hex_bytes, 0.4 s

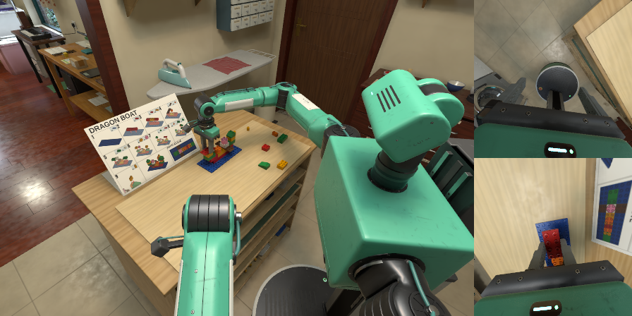R -112 682 864, 0 100 0, -78 0 63, 31. L -34 539 242, 0 100 0, 0 0 100, 110. Base. Camera 792, 2 65 76, 100 -3 0

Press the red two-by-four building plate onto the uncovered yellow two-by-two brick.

7DE80580B800800800CFA800800800800800800000800800800
